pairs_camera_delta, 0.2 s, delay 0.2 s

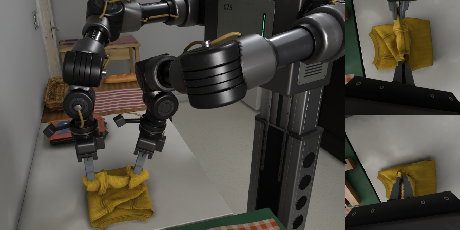R -216 156 855, 2 92 40, -27 -38 88, 6. L -94 145 882, -31 86 40, 6 -40 91, 3. Base. Camera 574, -2 -92 -40

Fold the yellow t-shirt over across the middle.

R: position x=+6 y=+32 z=-9 rotation rx=-0.2 ry=+0.0 rz=+0.1 grip=-1 | L: position x=+6 y=+31 z=-8 rotation rx=-0.1 ry=-3.9 rz=-2.3 grip=-3 | base forward=+0 left=+0 turn_left=+0.0
